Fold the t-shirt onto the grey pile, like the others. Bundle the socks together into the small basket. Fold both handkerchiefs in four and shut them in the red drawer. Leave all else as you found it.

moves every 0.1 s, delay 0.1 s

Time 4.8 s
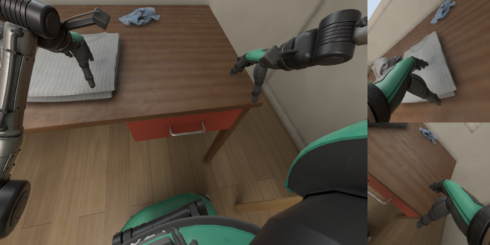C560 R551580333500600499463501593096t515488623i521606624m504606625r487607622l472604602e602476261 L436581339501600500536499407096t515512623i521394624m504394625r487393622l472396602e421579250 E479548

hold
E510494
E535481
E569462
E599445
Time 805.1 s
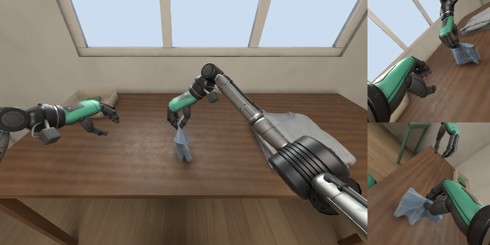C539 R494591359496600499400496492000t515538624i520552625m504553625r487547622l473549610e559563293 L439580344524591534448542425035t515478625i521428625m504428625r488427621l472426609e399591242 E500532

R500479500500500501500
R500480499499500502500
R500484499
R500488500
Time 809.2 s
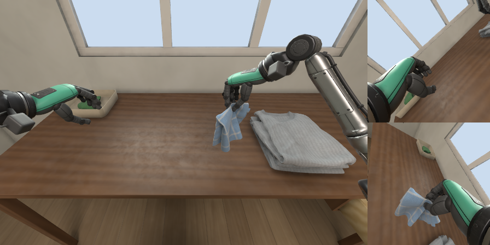C539 R539566352494600505423492563000t515538624i520552625m504552626r487547622l473549610e597567277 L432564339520587545465550421035t515478625i521428625m504428625r488427621l472426609e397590239 E500532

R528498492500514500500 L497494495501497500500
R528498492500514500500 L497494495501497499500
R526499492500513500500 L496495495502497499500
R521499493499510500500 L497497496501497500500
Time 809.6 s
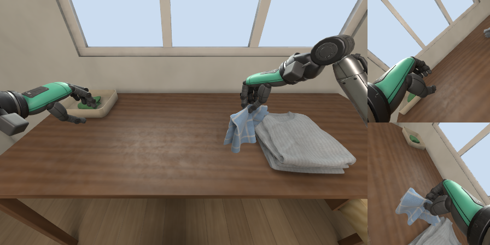C539 R551565348496600506437492578000t515538624i520552625m504552626r487547622l473549610e605567270 L430561337519586548469552420035t515478625i521428625m504428625r488427621l472426609e397591238 E500532

R516499495499508500500 L498498497500498500500
R508500497
R502500499500501499500
hold
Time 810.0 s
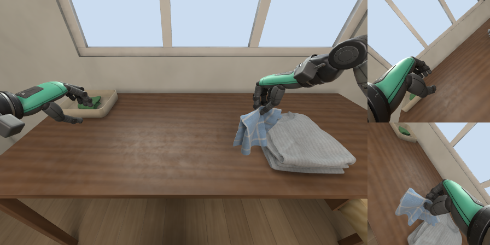C539 R558565346496600506447493585000t515538624i520552625m504552625r487547622l473549610e609567265 L429560336518585550471553420035t515478625i521428625m504428625r488427621l472426609e397591236 E500532

hold
hold
hold
hold
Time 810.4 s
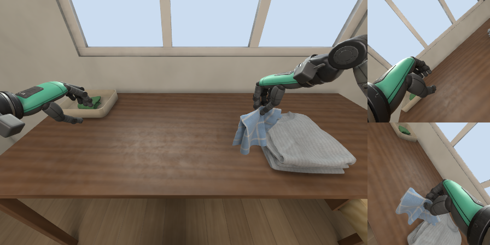C539 R558565346497600506447493585000t515538624i520552625m504552625r487547622l473549610e609566265 L429560336518585549471553420035t515478625i521428625m504428625r488427621l472426609e397591236 E500532

hold
B500496498
B500490494
B500483490
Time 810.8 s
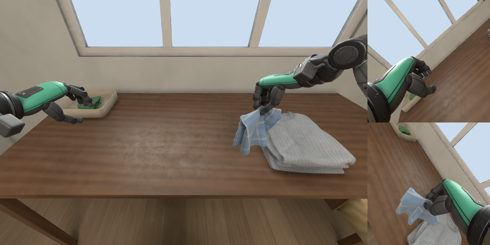C539 R558565346497600506447493585000t515538624i520552625m504552625r487547622l473549610e610566265 L429560336518585550471553420035t515478625i521428625m504428625r488427621l472426609e398591236 E500532

B499477486
B499470482
B499465478
B499460475
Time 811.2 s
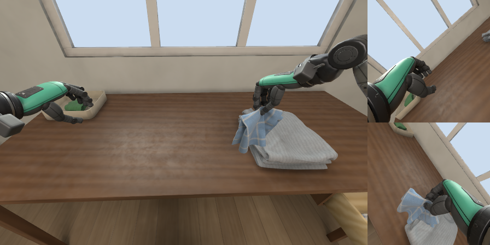C539 R558565346497600506447493585000t515538624i520552625m504552625r487547622l473549610e610566265 L429560336518585549471553420035t515478625i521428625m504428625r488427621l472426609e398591236 E500532

L501499500 B499454472
B498449469
B498446467
B498443465
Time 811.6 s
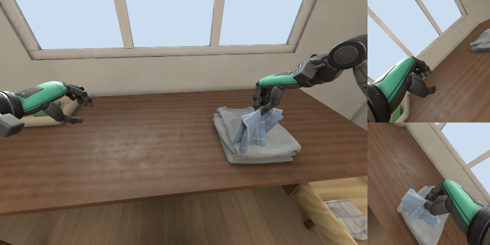C539 R558565346497600506447493585000t515538624i520552625m504552625r487547622l473549610e610566265 L429560336518585549471553420035t515478625i521428625m504428625r488427621l472426609e398591236 E500532

B498440463
B497438462
B497437462
B497437461
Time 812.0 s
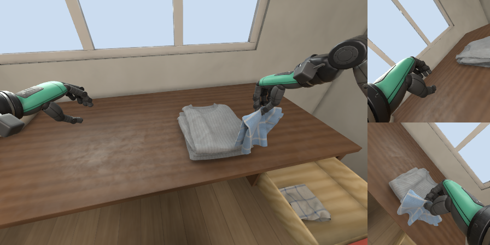C539 R558565346497600506447493585000t515538624i520552625m504551625r487547622l473549610e609566265 L429560336518585549471553420035t515478625i521428625m504428625r488427621l472426609e398591236 E500532

B498438461
B498439462
B497440464
B497443465
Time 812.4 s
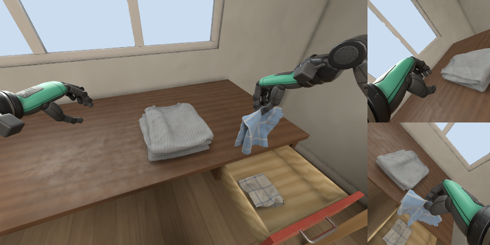C539 R558565346497600506447493585000t515538624i520552625m504551625r487547622l473549610e609566265 L429560336518585549471553420035t515478625i521428625m504428625r488427621l472426609e397591236 E500532

B498447467
B499450470
B499455472
B499460475
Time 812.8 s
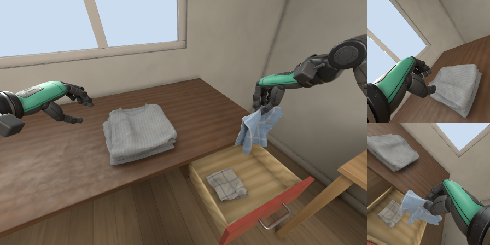C539 R558565346497600506447493585000t515538624i520552625m504551625r487547622l473549610e609566265 L429560336518585550471553420035t515478625i521428625m504428625r488427621l472426609e397591237 E500532

B499465479
B499471483
B499478486
B500484490
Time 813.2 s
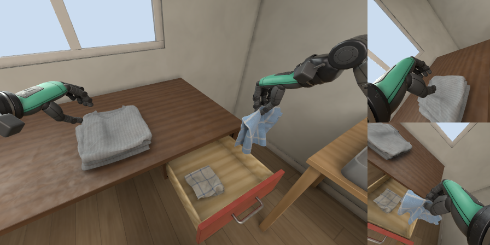C539 R558565346497600506447493585000t515538624i520552625m504551625r487547622l473549610e608566265 L429560336518585549471552420035t515478625i521428625m504428625r488427621l472426609e397591236 E500532

B500491494
hold
hold
L498500499
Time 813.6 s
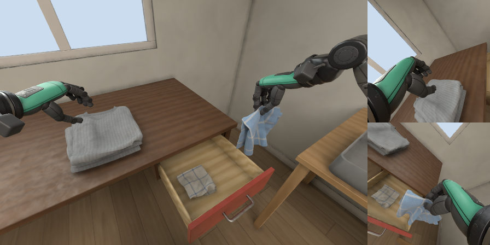C539 R558565346497600506447493585000t515538624i520552625m504551625r487547622l473549610e609566265 L429560336518585549471552420035t515478625i521428625m504428625r488427621l472426609e397591236 E500532

hold
hold
hold
hold
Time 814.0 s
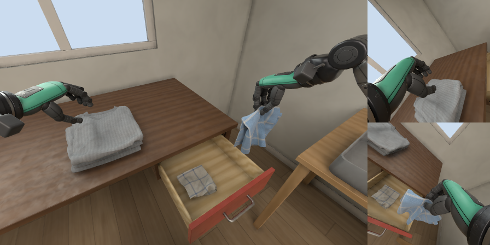C539 R558565346497600506447493585000t515538624i520552625m504551625r487547622l473549610e609566265 L429560336518585550471553420035t515478625i521428625m504428625r488427621l472426609e397591236 E500532

hold
hold
hold
hold
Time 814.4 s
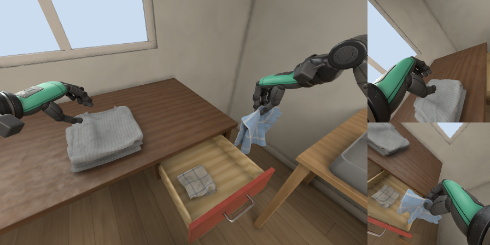C539 R558565346497600506447493585000t515538624i520552625m504551625r487547622l473549610e609566265 L429560336518585550471553420035t515478625i521428625m504428625r488427621l472426609e398591236 E500532

E492507
E473523
E454538
E451541
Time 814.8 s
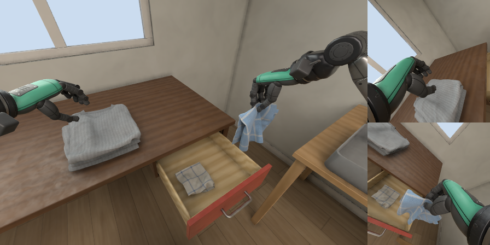C541 R554564348497600506444493583000t515538624i520552625m504551625r487547622l473549610e608566269 L426559334516585550474553419035t515478625i521428625m504428625r488427621l472426609e397590233 E498534

E466529
hold
hold
hold
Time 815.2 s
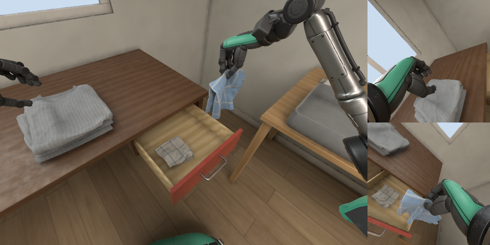C549 R533561357496600505431493572000t515538624i520552625m504551625r487547622l473549610e599563288 L409556322508585552488553416035t515478625i521428625m504428625r488427621l472426609e397587218 E488542

hold
hold
hold
hold
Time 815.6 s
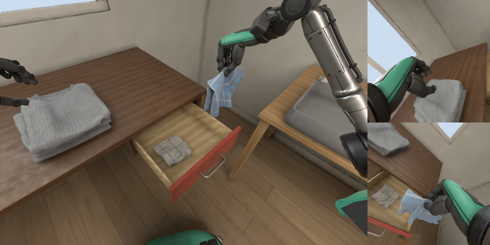C549 R532561357496600505431493572000t515538624i520552625m504551625r487547622l473549610e599563289 L408556321507585552488553416035t515478625i521428625m504428625r488427621l472426609e397587217 E488542

hold
hold
R500503500 L500503500
R500510500e500510501 L500510500e495505496
R500518501e501519504 L500518501e491511496
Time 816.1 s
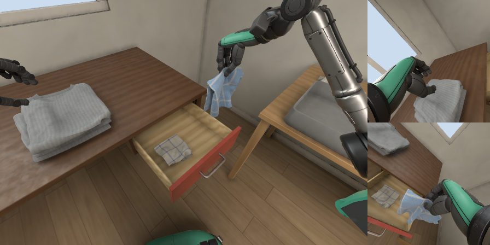C549 R532562357496600505431493572000t515538624i520552625m504551625r487547622l473549610e599563288 L408557321507585552488553416035t515478625i521428625m504428625r488427621l472426609e398587217 E488542

R499526501499500500500e501526504 L500526501499500500500e491518496
R499528502e502526503 L500528502e495520495
R500526501e502525502 L500526501e497521496
R501521499500500500500e502523504 L500521499e496520499
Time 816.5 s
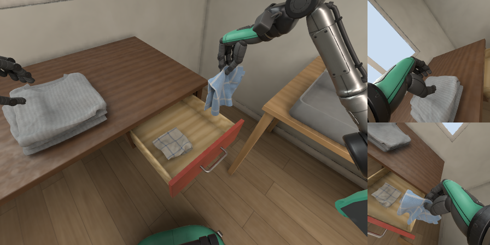C551 R533562354496600505431494572000t515538624i520552625m504551625r487547622l473549610e601563285 L409558318507586551488552415035t515478625i521428625m504428625r488427621l472426609e396584210 E488542

R500520499e502523505 L500520499e496520500
R500520500e502523505 L500520500e496520501
R500518500e503522505 L500519500e496520501
R500515499e503521506 L500516499e495519502
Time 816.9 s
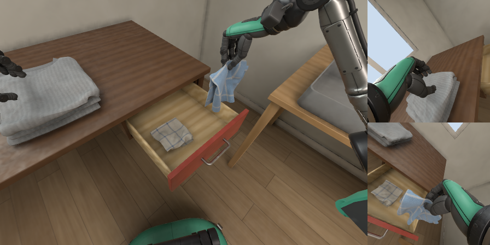C554 R534561349496600505431494572000t515538624i520552625m504551625r487547622l473549610e602562282 L410556313507585551488552415035t515478625i521428625m504428625r488427621l472426609e395582205 E488542

R500510498e502519508 L500510498e492517505
R500502498501500500500 L501501498501500500500e494508503
R501498499
hold
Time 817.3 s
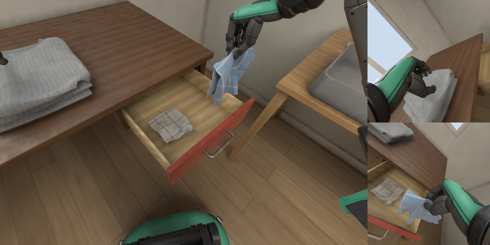C557 R535555344496600505431494572000t515538624i520552625m504551625r487547622l473549610e604559280 L411550308507585552488552416035t515478625i521428625m504428625r488427621l472426609e393578202 E488542

hold
hold
hold
hold
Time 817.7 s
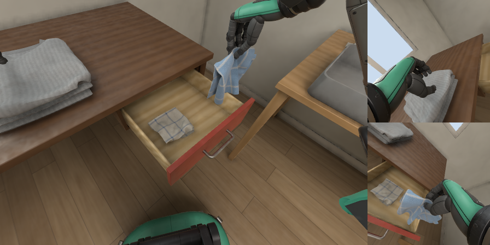C556 R535555344496600506431493572000t515538624i520552625m504551625r487547622l473549610e604559280 L411550309507585552488553416035t515478625i521428625m504428625r488427621l472426609e393578202 E488542

hold
hold
hold
hold
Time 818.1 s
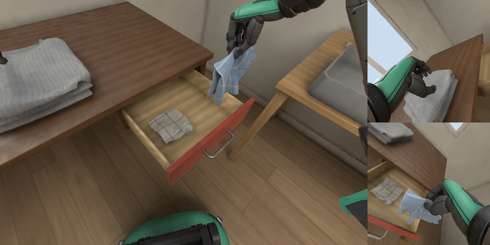C556 R535555344496600506431493572000t515538624i520552625m504551625r487547622l473549610e604559280 L411550309507585552488553416035t515478625i521428625m504428625r488427621l472426609e393578202 E488542

hold
hold
hold
hold
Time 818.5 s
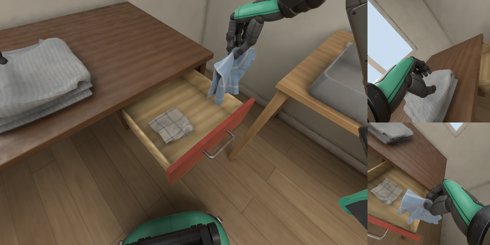C556 R535555344496600505431493572000t515538624i520552625m504551625r487547622l473549610e604559280 L411550309507585552488553416035t515478625i521428625m504428625r488427621l472426609e393578202 E488542

hold
hold
hold
R499504503
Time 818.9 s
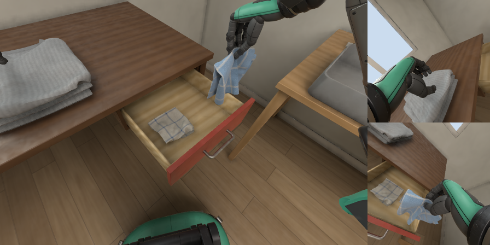C556 R535555344496600505431493572000t515538624i520552625m504551625r487547622l473549610e604559280 L411550309507585552488553416035t515478625i521428625m504428625r488427621l472426609e393578202 E488542

R498508506
R497514509
R496518511499501500500
R496520510
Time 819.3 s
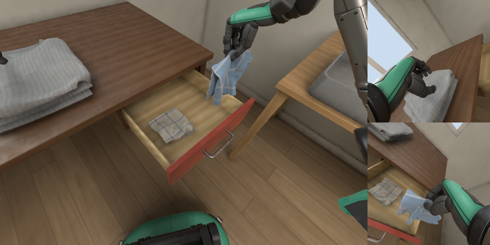C556 R534560347496600505431494572000t515538624i520552625m504551625r487547622l473549610e604560280 L411550309507585552488553416035t515478625i521428625m504428625r488427621l472426609e393578202 E488542

R497520509
R498521506
R499521504499501500500
R500521502499501499500i500489496
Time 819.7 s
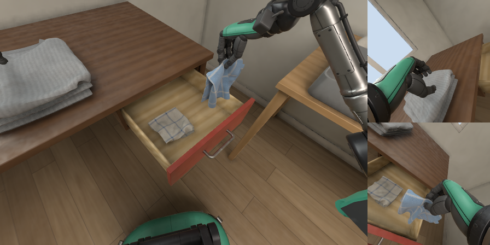C556 R533569350496600504432494573000t515538624i520552625m504551625r487547622l473549610e602563279 L411550309507585552488553416035t515478625i521428625m504428625r488427621l472426609e393578202 E488542

R500521500
R501522499
R501522499
R501522499
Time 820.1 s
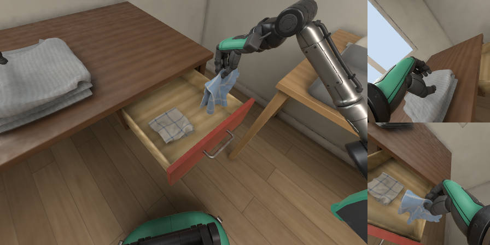C556 R533578351497600503432495573000t515538624i521552626m504551625r487547622l473549610e603566276 L411550309507585552488553416035t515478625i521428625m504428625r488427621l472426609e393578202 E488542

R501522499499500499500
R502522498
R502522498
R503521497
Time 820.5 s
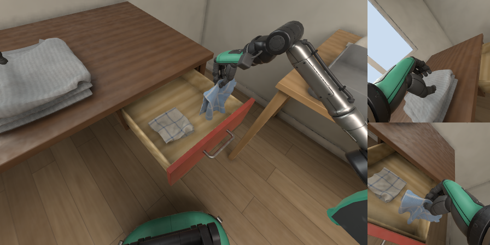C556 R534588350498600502432497573000t515538624i521552626m504551625r487547622l473549610e604568273 L411550309507585552488553416035t515478625i521428625m504428625r488427621l472426609e393578202 E488542

R504520496
R504516496
R503512496
R501506498
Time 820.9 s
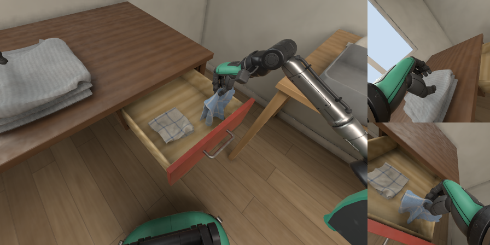C556 R535596349497600502432497573000t515538624i521552626m504551625r487547622l473549610e606570269 L411550309507585552488553416035t515478625i521428625m504428625r488427621l472426609e393578202 E488542

hold
R500500500
hold
hold
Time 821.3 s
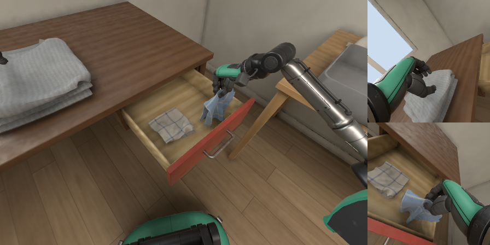C556 R536597348498600502432497573000t515538624i521552626m504551625r487547622l473549610e606570268 L411550309507585552488553416035t515478625i521428625m504428625r488427621l472426609e393578202 E488542

hold
hold
hold
hold
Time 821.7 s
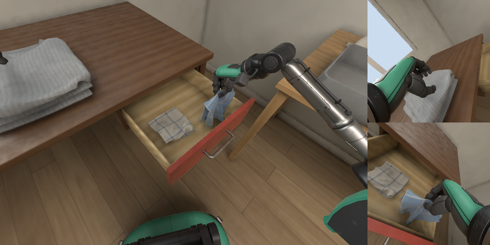C556 R536597348498600502432497573000t515538624i521552626m504551625r487547622l473549610e606570268 L411550309507585552488553416035t515478625i521428625m504428625r488427621l472426609e393578202 E488542

hold
hold
hold
hold
hold
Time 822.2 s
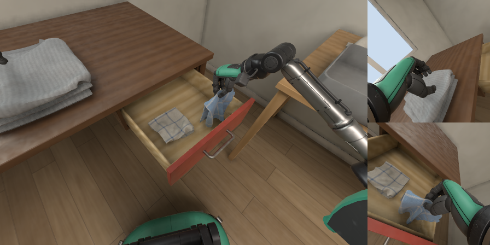C556 R536597348498600502432497573000t515538624i521552626m504551625r487547622l473549610e606570268 L411550309507585552488553416035t515478625i521428625m504428625r488427621l472426609e393578202 E488542

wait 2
R503502497
R505505494
R506508492
R506510493
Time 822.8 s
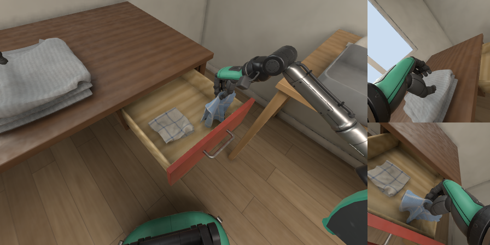C556 R537598347498600502432497573000t515538624i521552626m504551625r487547622l473549610e608570266 L411550309507585552488553416035t515478625i521428625m504428625r488427621l472426609e393578202 E488542

R502511499
R497512504499499499500
R492511508
R490509510499500499500
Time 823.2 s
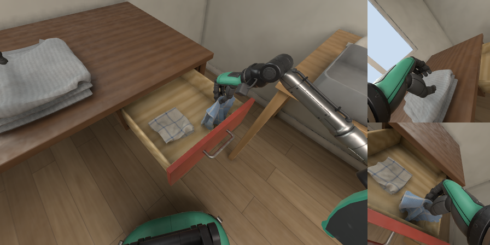C556 R537603347498600501432498573000t515538624i521552626m504551625r487547622l473549610e608570265 L411550309507585552488553416035t515478625i521428625m504428625r488427621l472426609e393578202 E488542

R490507510
R490506511
R490505512500500499500
R489505511
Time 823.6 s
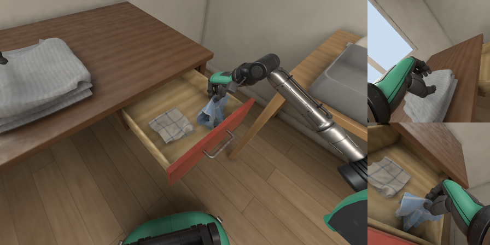C556 R533607351499600500432499573000t515538624i521552626m504551625r487547622l473549610e602573269 L411550309507585552488553416035t515478625i521428625m504428625r488427621l472426609e393578202 E488542

R489505511
R490505511
R491506511500500500500
R491507510
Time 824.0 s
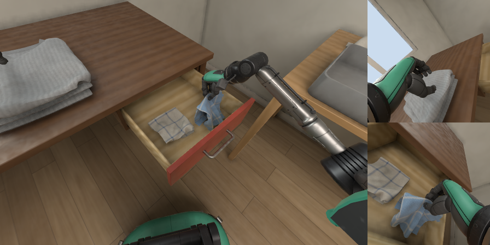C556 R528609356500600500432500573000t515538624i521552626m504551625r487547622l473549610e597575274 L411550309507585552488553416035t515478625i521428625m504428625r488427621l472426609e393578202 E488542

R490507510
R490508510
R491509510
R492510509
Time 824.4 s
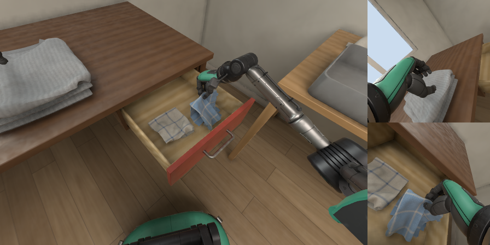C556 R524613361500600500432500573000t515538624i521552626m504551625r487547622l473549610e591577277 L411550309507585552488553416035t515478625i521428625m504428625r488427621l472426609e393578202 E488542

R492510509
R492510509
R492511509
R492511508
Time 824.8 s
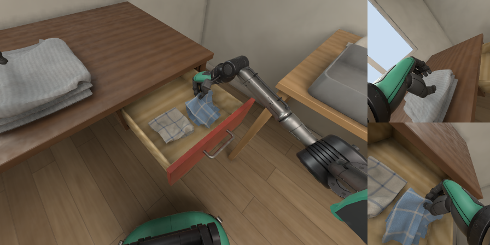C556 R520618365500600500432500573000t515538624i521552626m504551625r487547622l473549610e586578280 L411550309507585552488553416035t515478625i521428625m504428625r488427621l472426609e393578202 E488542

R492511508
R492511508501501501500
R493511508
R493511508501500501500
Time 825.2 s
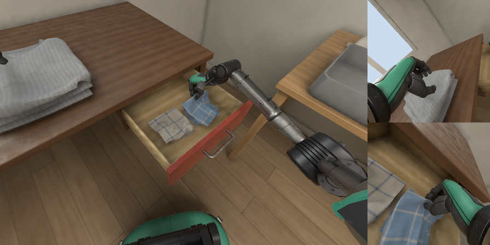C556 R517623368499600500432499573000t515538624i521552626m504551625r487547622l473549610e581579282 L411550309507585552488553416035t515478625i521428625m504428625r488427621l472426609e393578202 E488542

R493512507502500501500
R493512507
R495510505
R496506504501500501500
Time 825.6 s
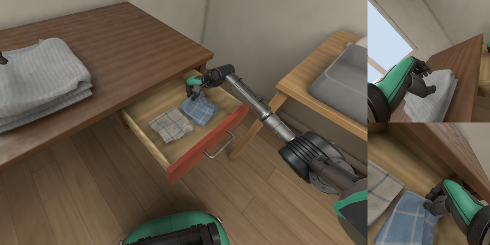C556 R514628372498600502432497573000t515538624i521552626m504551625r487547622l473549610e577580283 L411550309507585552488553416035t515478625i521428625m504428625r488427621l472426609e393578202 E488542

R499503502
hold
R500500500
hold
Ri499490496
Rt501509497i500497498m501501499r500506501l498505501
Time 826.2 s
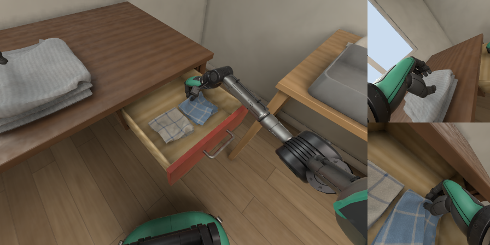C556 R513629372497600503432496573000t515538624i521552626m504551625r487547622l473549610e576580283 L411550309507585552488553416035t515478625i521428625m504428625r488427621l472426609e393578202 E488542

R499500501501500501500t500494499i500511500m500512500r499515501l498513501
R498500502t500485501i500520501m500519501r500522500l499520500
R498500502502500502500t499481501i500519500m500517500r501516499l500517499
R497500503503500502500t499487501r501509499l501509499
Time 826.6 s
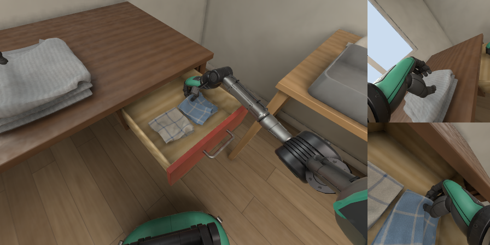C556 R513629373496600504432495573021t515530624i521565626m504566626r487565622l471565610e575580283 L411550309507585552488553416035t515478625i521428625m504428625r488427621l472426609e393578202 E488542

R498500503502500502500t500495500i500503499r500505500l501507499
R497500502502500502500r500504500
R497500502502500502500
R497501502502500501500
